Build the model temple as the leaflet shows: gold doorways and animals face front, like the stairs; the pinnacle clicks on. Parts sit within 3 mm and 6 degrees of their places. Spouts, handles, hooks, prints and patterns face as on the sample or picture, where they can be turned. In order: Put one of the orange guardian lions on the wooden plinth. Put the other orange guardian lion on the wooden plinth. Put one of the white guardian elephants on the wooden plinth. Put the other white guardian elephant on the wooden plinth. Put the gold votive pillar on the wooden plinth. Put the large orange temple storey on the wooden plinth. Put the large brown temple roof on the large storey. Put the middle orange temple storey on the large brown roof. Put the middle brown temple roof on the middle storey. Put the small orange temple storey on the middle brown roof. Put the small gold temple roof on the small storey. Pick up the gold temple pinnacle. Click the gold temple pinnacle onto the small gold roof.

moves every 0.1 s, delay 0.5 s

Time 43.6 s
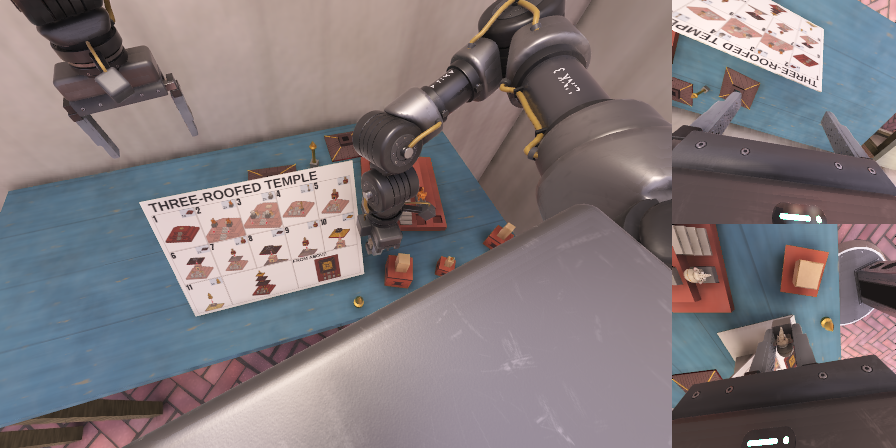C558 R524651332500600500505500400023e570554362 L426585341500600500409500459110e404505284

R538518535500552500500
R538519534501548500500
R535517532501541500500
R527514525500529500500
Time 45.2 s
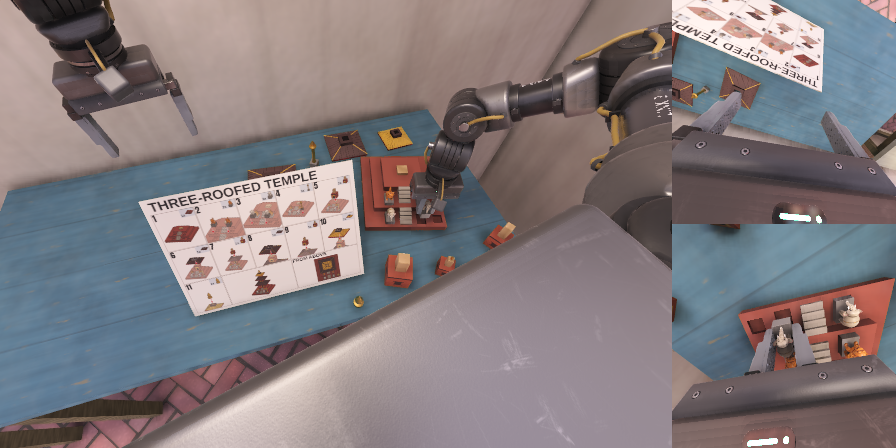C558 R558666363501600500400501499023e604559348 L426585341500600500409500459110e404504284

R500509500e496502502
R500508500
R500507499
R500506499
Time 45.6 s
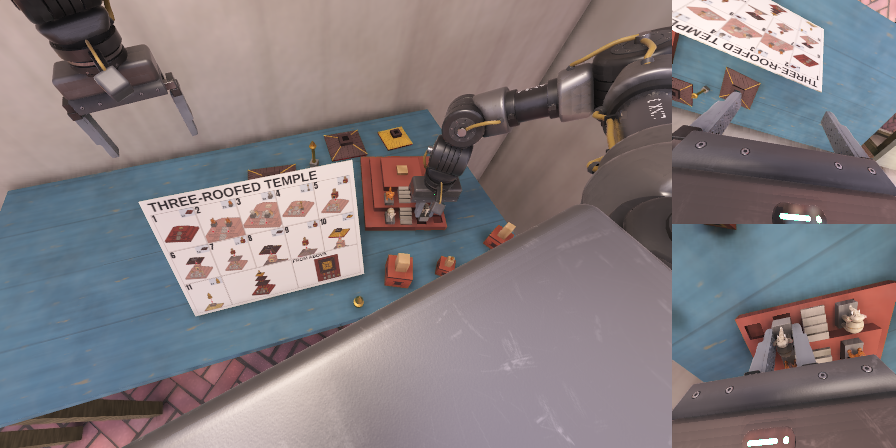C558 R558669363500600499400500499023e604561348 L426585341500600500409500459110e404504284

hold
hold
hold
hold
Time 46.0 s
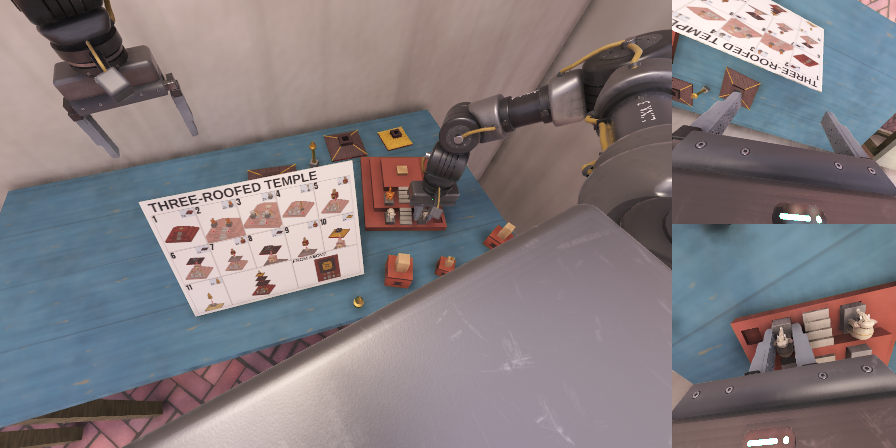C558 R558673363500600499400500499023e602563349 L426585341500600500409500459110e404505284

R500501500500499500510
R500501500500499500508
hold
hold
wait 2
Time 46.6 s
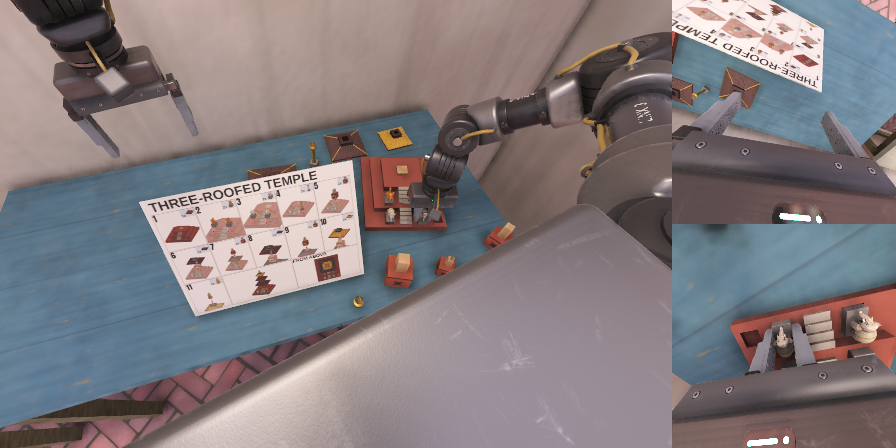C558 R558674363500600500400500499023e602563349 L426585341500600500409500459110e404505284

R500496500 L497502498500501500460
R500490500 L492507495500502500460
R499479500 L481514490500504500460
R499466500 L468522484500506500460
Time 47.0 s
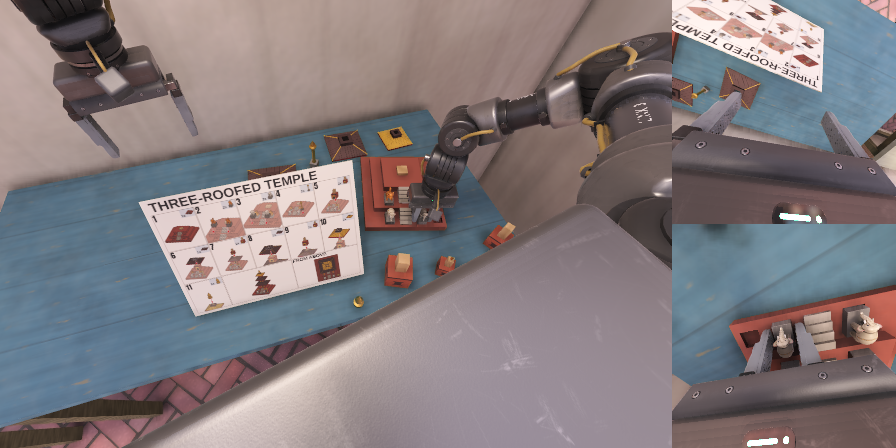C558 R558674363500600500400500498031e602564349 L426585341500600500409500459110e404505284

R499459500 L457528478500509500460
R499460499e510479496 L452531474500512500469e458514479
R500468499e507482497 L451534473500514500500e460514477
R501479500 L452535474500514500500e463515477
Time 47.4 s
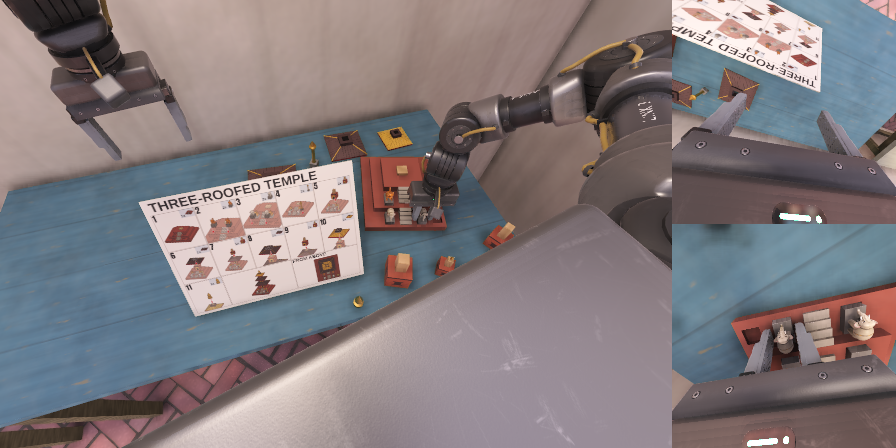C558 R558670363500600500400500498031e603561348 L423588339500600500408500462083e399506282

R501489500 L452535475500514500500e466517477
L453536475500515500500e469518478
R500499500 L453538475500515500500e468526477
L453537475500514500500e469530477
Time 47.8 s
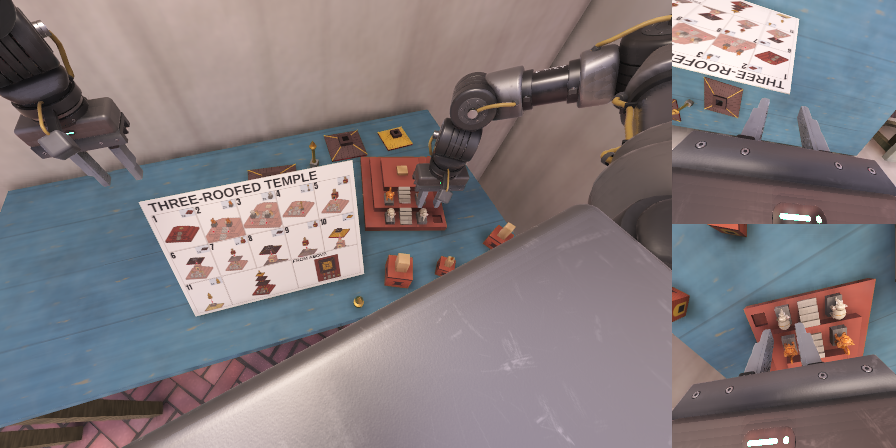C558 R558654363500600500400500498031e608553347 L404601330500600500403500477038e383512275

L453538475500514500500e470536476
L453537476500514501500e475532477
L453538475500513501500e477533475
L454537476500512500500e481531477
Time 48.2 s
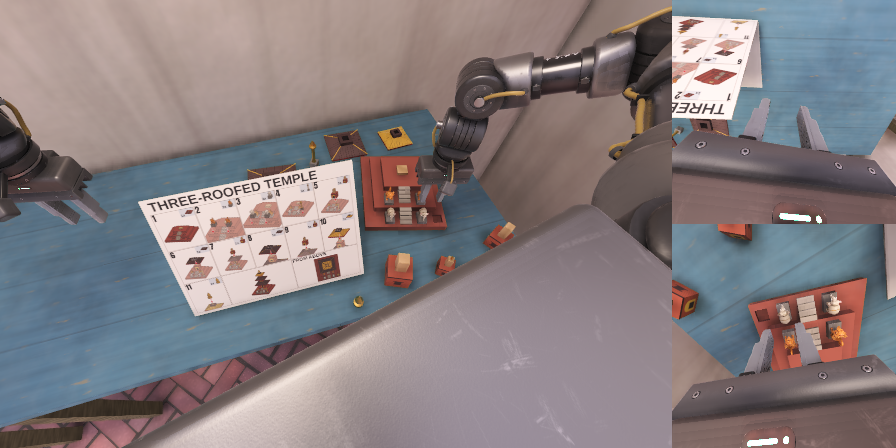C558 R558651363500600500400500498031e608552346 L384616319500600500400500498038e369520265

R500500500 L458535477500510500500e486525481
L464530481500508501500e490522485
L473523486500505501500e492519488
L483516491500503500500e494515491
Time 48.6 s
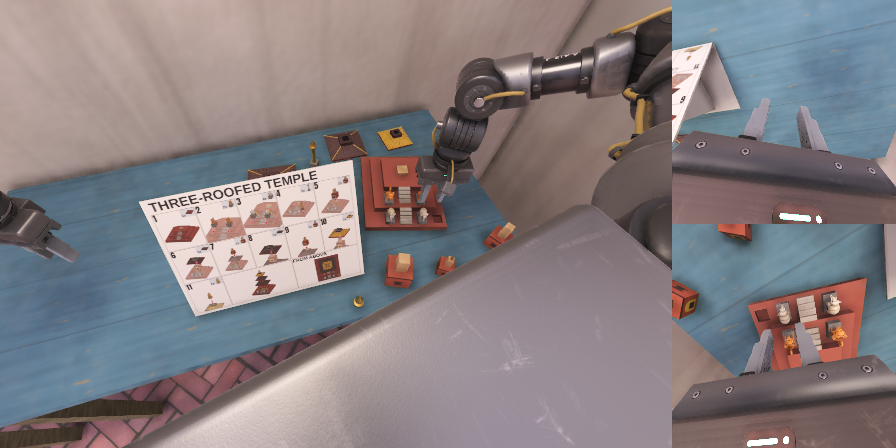C558 R558651363500600500400500498031e608552346 L365632309500600500402500518038e358534255

L492508496e497506496
L497503498
hold
hold
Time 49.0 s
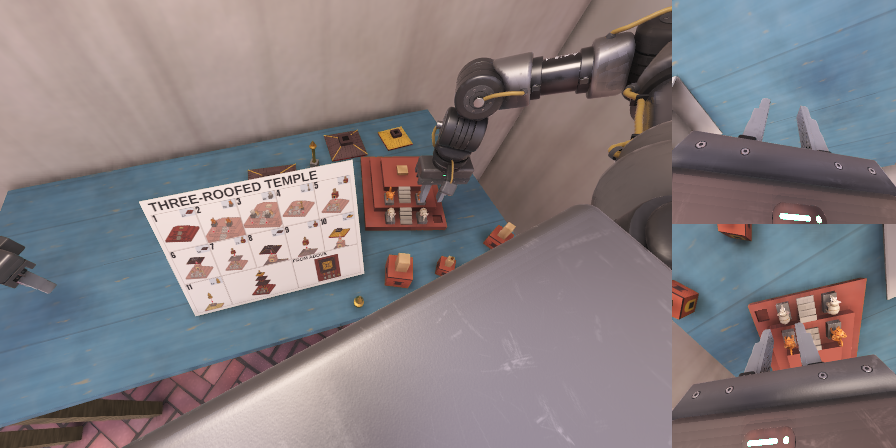C558 R558651363500600500400500498031e608552346 L350645300500600499404500529038e353544248

hold
B500500498
B501500491
L501500500 B503500481
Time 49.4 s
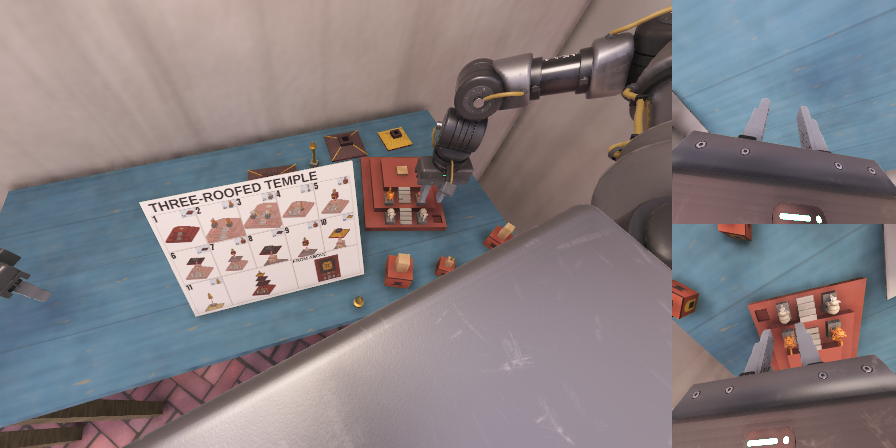C558 R558652363500600500400500498031e608552346 L347647299500600499405501530038e353546247

B505500470
L501500502 B506500461
R502501500 L501500502 B508500452
R502500500500501500500 B509500444
L501499501 B510499437
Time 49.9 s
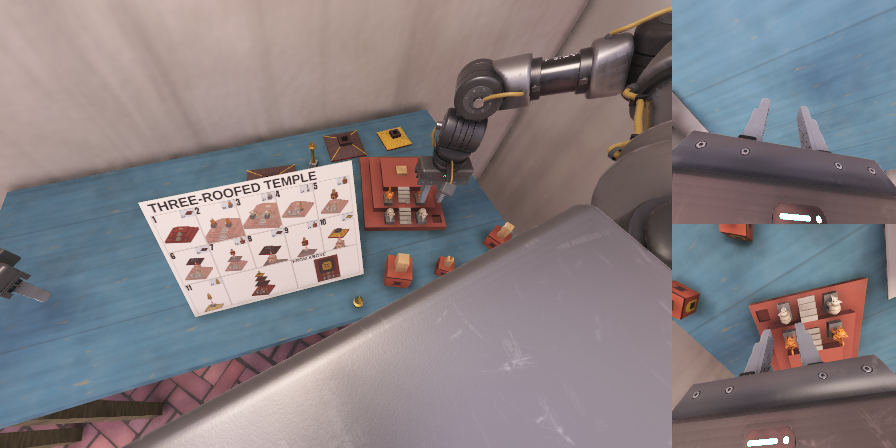C558 R558651363500600500400500498031e609552346 L348647299500600500405500530038e353546249

B511499431
R501500499 L501500501 B512499426
L501500501 B512499423
B513499419
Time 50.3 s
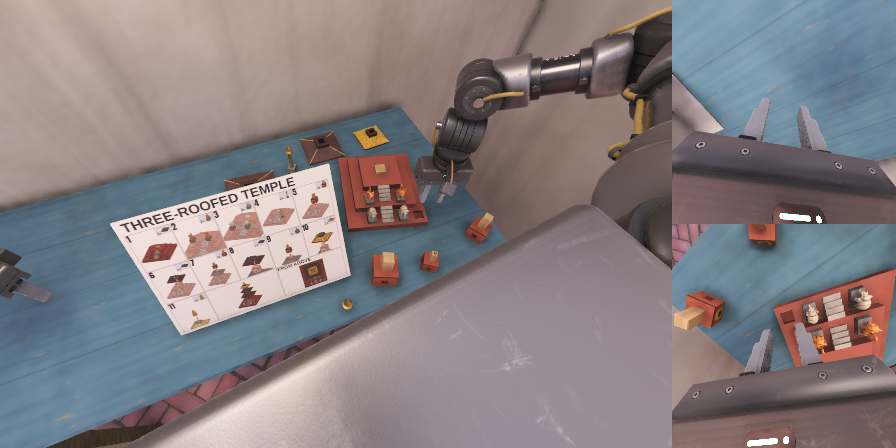C558 R559651363500600500400500498031e611552344 L348647300500600500405500530038e353546251

B513499417
B514499416
B513499418
B513499420
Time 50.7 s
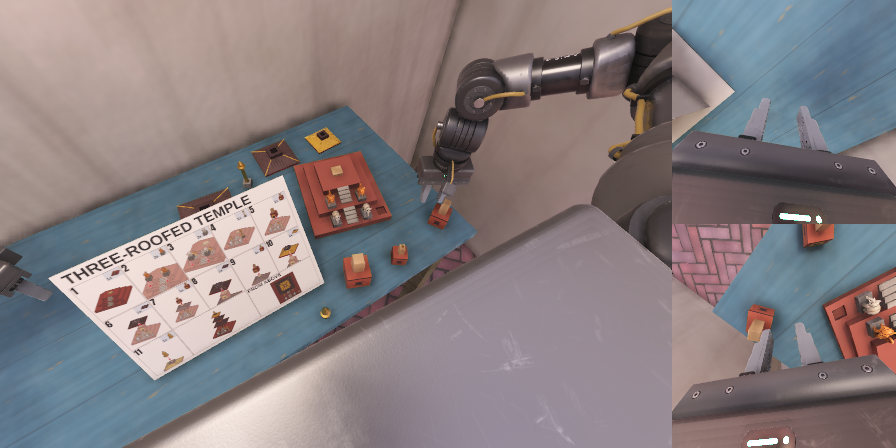C558 R559651363500600500400500499031e612552343 L348647300500600499405501530038e354546253

B512499422
B512499427
B511499433
B510499440
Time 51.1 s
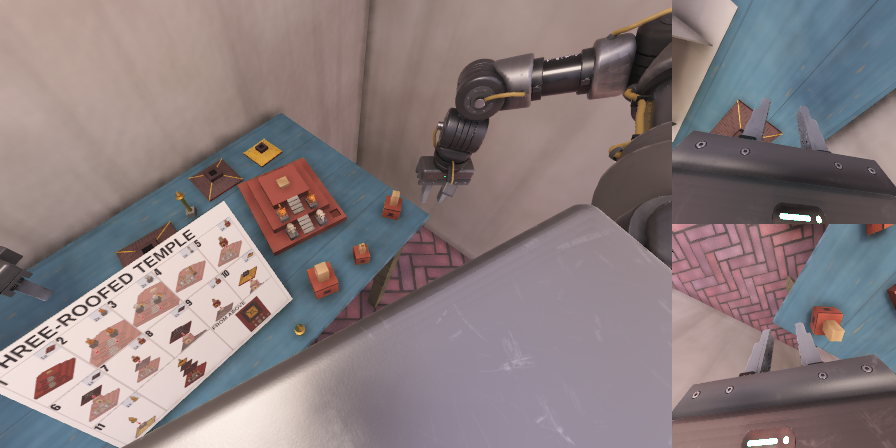C558 R559651363500600500400500499031e612552344 L348647300500600499405501530038e353546253

B508499448
R499499500 L499500498 B507499456
B505499465
B504500476
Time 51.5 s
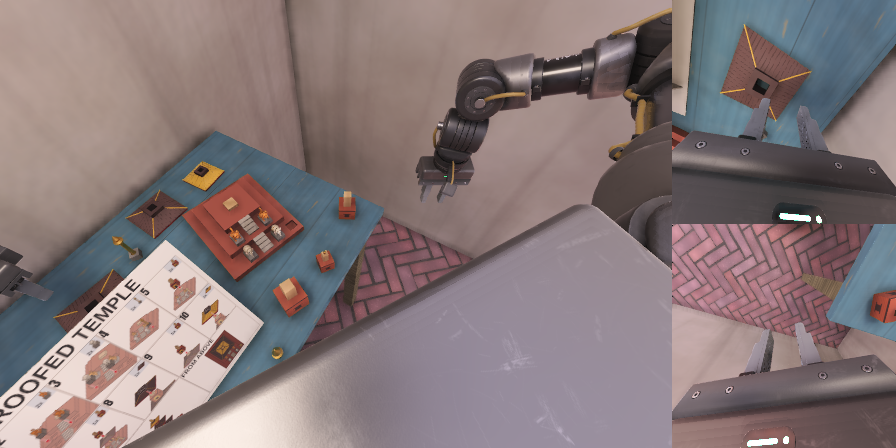C558 R559652363500600500400500499031e611552344 L348647300500600499405500530038e353546252

R499500499 B502500486
R498500500 L499500498
hold
hold
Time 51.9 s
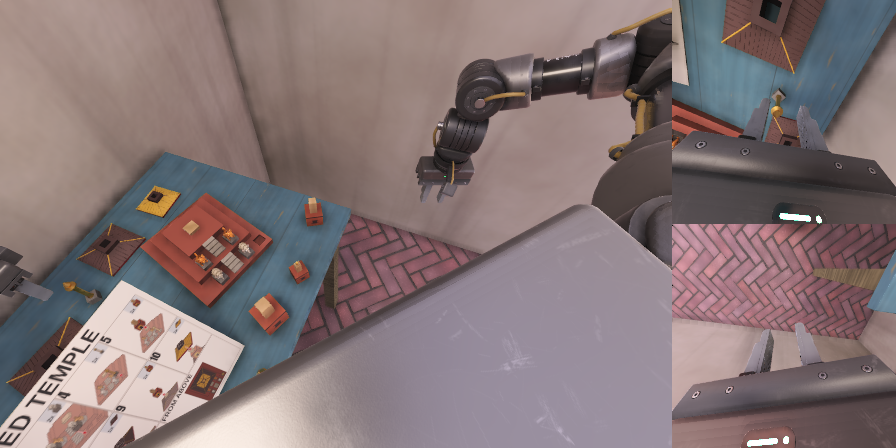C558 R558651363500600500400500499031e609552345 L348647300500600499405500530038e353546249

hold
hold
L500506495
L499515491500499500500
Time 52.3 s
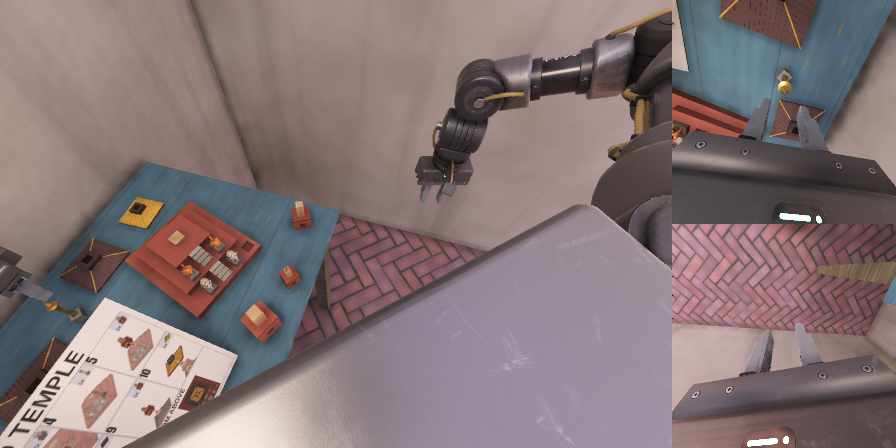C558 R558652363500600500400500499031e608552346 L348647299500600499405500530038e353546247

L499527491
L499534496
L500531499
L500521501501500500477
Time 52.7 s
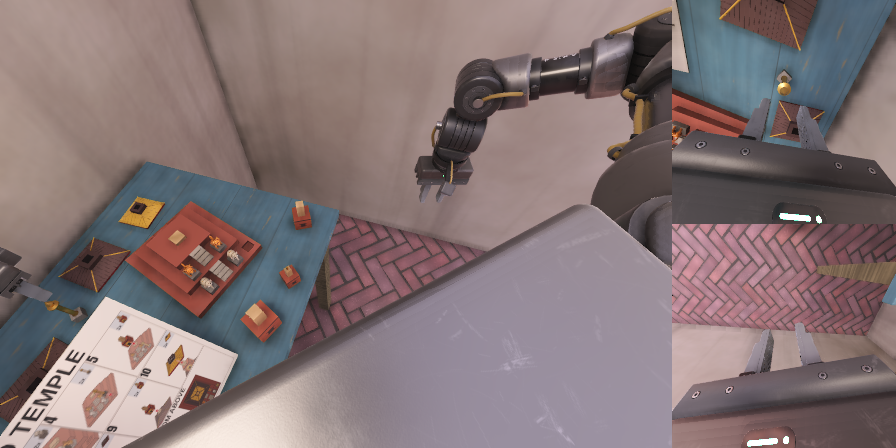C558 R558652363500600500400500499031e608552346 L348647299500600500405500530038e352546247

L501510501
hold
L500499499
hold
